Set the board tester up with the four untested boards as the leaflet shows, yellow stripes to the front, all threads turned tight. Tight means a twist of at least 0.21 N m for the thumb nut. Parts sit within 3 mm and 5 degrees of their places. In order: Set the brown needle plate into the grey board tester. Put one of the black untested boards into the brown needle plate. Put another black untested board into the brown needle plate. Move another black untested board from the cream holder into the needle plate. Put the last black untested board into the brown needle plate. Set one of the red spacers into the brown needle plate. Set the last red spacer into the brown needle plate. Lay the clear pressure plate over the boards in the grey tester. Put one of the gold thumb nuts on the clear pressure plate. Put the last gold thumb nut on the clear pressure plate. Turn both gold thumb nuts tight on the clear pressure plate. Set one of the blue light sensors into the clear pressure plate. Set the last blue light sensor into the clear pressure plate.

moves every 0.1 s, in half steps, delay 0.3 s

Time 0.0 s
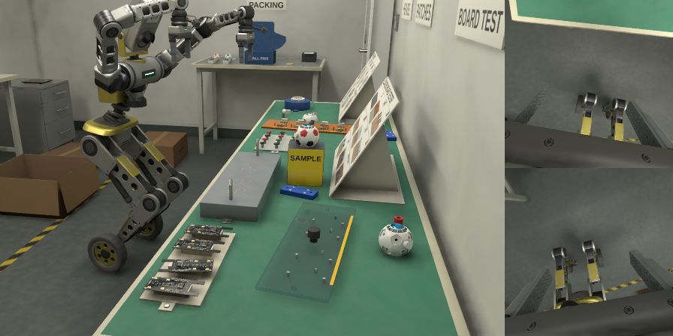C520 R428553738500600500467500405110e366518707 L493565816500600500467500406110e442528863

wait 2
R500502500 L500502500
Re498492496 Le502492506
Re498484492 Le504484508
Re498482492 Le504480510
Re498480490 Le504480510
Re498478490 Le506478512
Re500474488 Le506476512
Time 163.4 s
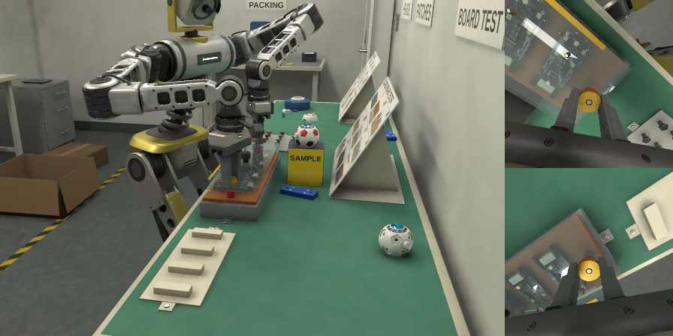C520 R486599511500600500447500415027e415550517 L504600598500600500477500597027e544511648

R500500500500612500500 L500500500500614500500
R500500500500614500500 L500500500500614500500
R500500500500614500500e502496500 L500500500500614500500e506512502
R502500500500614500500 L500500500500614500500
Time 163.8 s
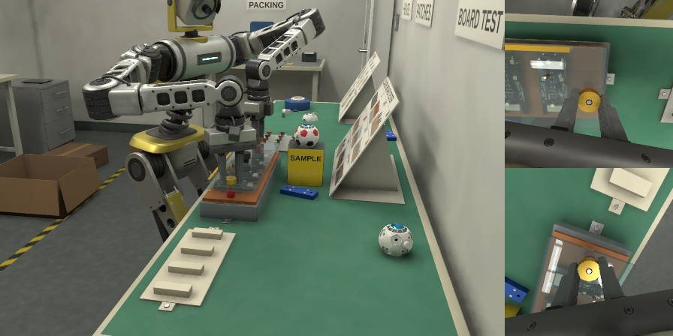C520 R486599511500600500404500472027e415551518 L503600597500600500548500588027e546515648

R502500500500614502500 L500500500500614500500
R502500500500614502500 L500500500500612500500
R502500500500614500500 L500500500500612500500
R502500500500614500500 L500500500500614500500e504508502
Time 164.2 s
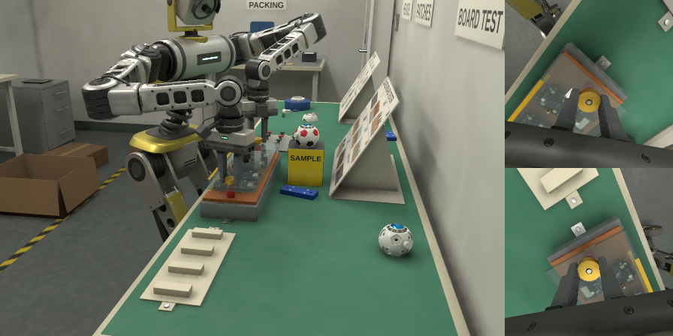C520 R486599511500600500417500556027e414551518 L503600597500600500598500520027e547519649

R504500500500614500500 L502500500500614500500
R504500498500614500500 L502500500500614500500
R504500498500614500500 L502500500500614500500
R504500498498614500500 L502500500500614500500
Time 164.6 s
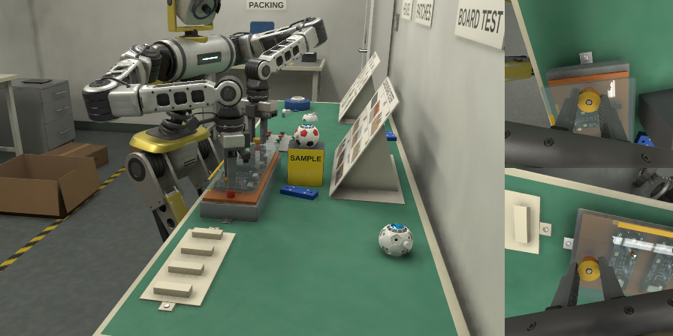C520 R486599512500600500489500599027e414552518 L503600597500600500579500439027e548522649

R504500498498614500500 L502500500500614500500e502506502
R502500498498614500500e500500500 L502500500500614500500
R502500496500614502500 L502500500500614500500
R502500496500614502500 L502500500500614500500
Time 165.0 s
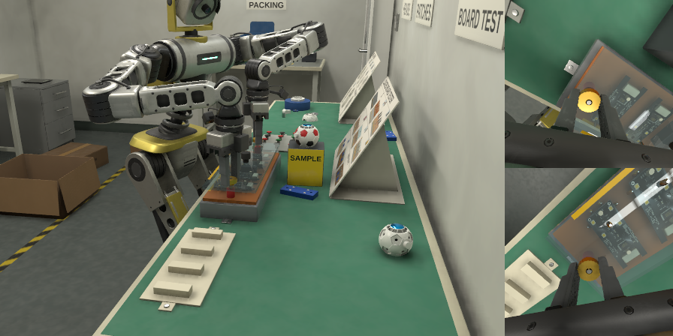C520 R486599512500600500568500573027e415553518 L503600598500600500504500400027e549525649

R502500496498614502500 L502500500500614500500
R502500496498614502500 L502500498500614500500
R502500496498614502500 L502500498500612500500
R500500496498614502500e502498500 L502500498500612500500e500500502
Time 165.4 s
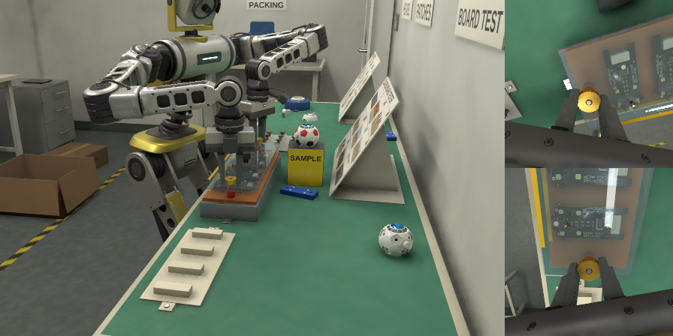C520 R486600512500600501600500495027e415553518 L503600598500600500426500432027e550527650

R500500496500608502500 L502500498500608500500
R500500498500594500500 L500500498500596500500
R500500498500572500500 L500500498500572500500
R500500498500538502500 L500500498500536500500
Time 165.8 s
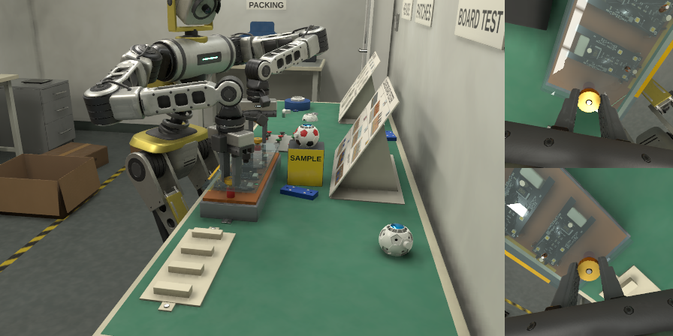C520 R486600512500600500562500421027e415554518 L503600598500600500401500511027e550528650

hold
hold
R500500498500500500511 L500500498500500500511
hold
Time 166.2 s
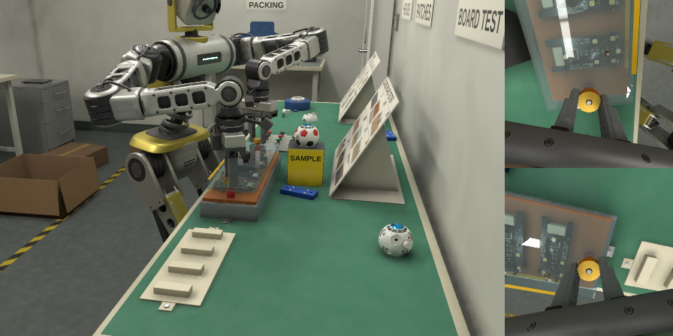C520 R486600512500600500523500403027e415554518 L503600598500600500414500552027e551530650

hold
hold
R500500502500496500500 L500500502500496500500
R500500500500462500500 L500500500500462500500
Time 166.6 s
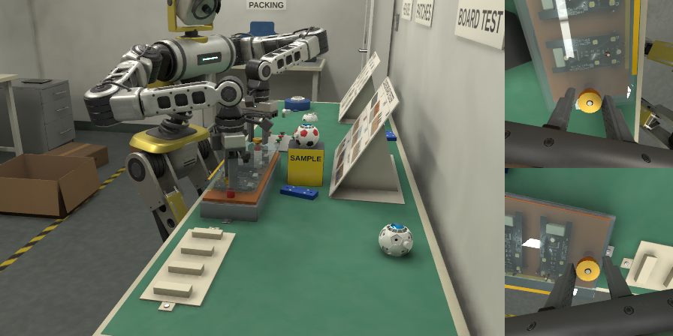C520 R486600511500600500523500403038e415554518 L504600597500600500415500552038e551530650

R500500500500418500500 L500500500500420500500
R500500500500398500500 L500500500500398500500e498488500
R500500500500392500500 L500500500500392500500
R500500500500392500500 L500500500500390500500
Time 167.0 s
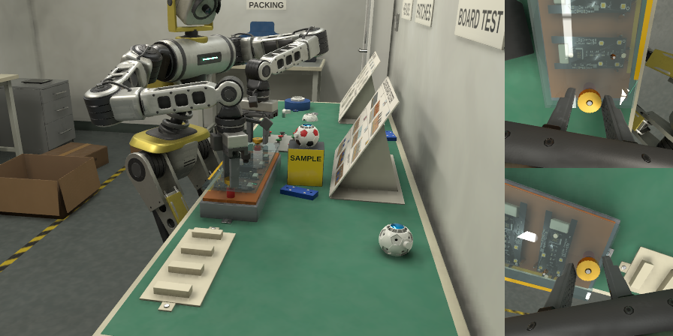C520 R486600511500600500552500414038e415554518 L504600597500600500403500524038e551529650

R500500500500392500500 L500500500500392500500
R500500500500392500500 L500500500500392500500
R500500500500392500500 L498500500500392500500
R500500500500392500500 L500500500500392500500e496488498
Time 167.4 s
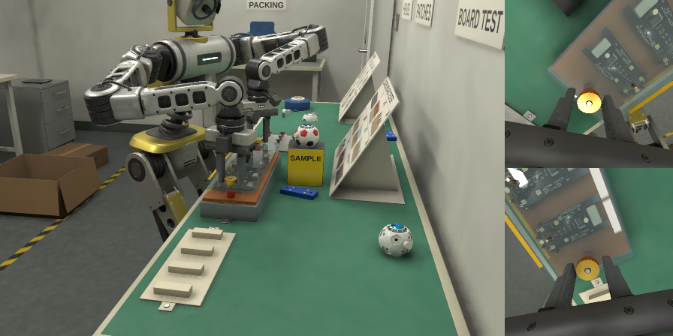C520 R486600511500600500595500469038e415554518 L504600597500600500411500453038e550528650

R500500500500390498500 L500500500500392500500
R500500500502390498500e496492500 L500500500500392500500
R500500500500392500500 L500500500500392500500
R500500500500392500500 L500500500500390500500
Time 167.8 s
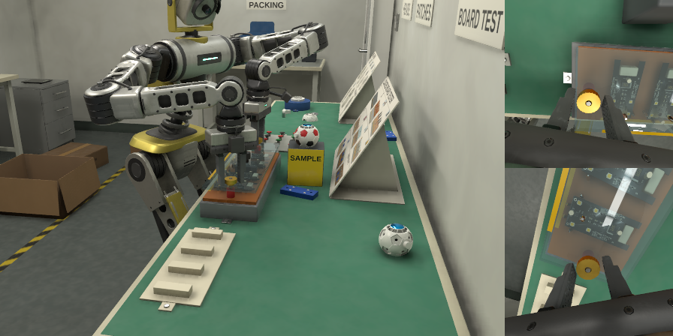C520 R486600511500600500587500549038e415553518 L504600597500600500474500403038e550526649

R500500500500392500500 L500500500500390500500
R500500500500392500500 L500500500500392500500e496486500
R500500500500392500500 L500500500500392500500
R500500500500392500500 L500498500500392500500
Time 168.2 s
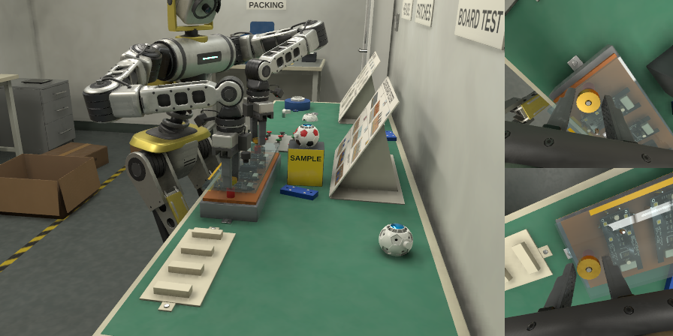C520 R486600511500600500522500597038e415552518 L503600597500600500554500416038e549524649

R500500500500392500500 L500500500500392500500
R500500500500392500500 L500500500500392500500
R500500500500392500500 L500500500500392500500e492480498
R500500500502390500500e500488498 L500500502500392500500
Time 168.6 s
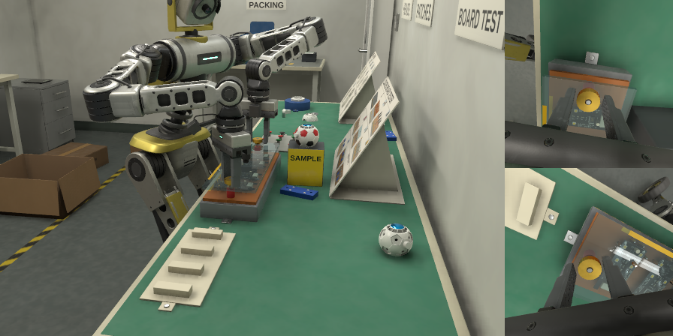C520 R486600511500600500444500583038e415552518 L503600597500600500598500482038e548521649

R500500500502390500500 L500500500500392498500
R500500500500392500500 L500500500500392500500
R498500500500392500500 L500500500500392500500
R500500500500392500500 L500500500500390500500
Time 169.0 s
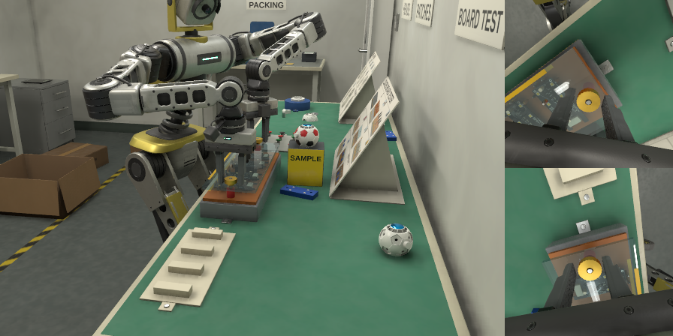C520 R486600511500600500401500514038e415551518 L504600598500600500580500560038e547518649

R500500500500394500500 L500500500500392500500
R500500500500418500500 L500500500500418500500
R500500500500450500483 L500500500500450500483
R500500500500476500500 L500500500500476500500
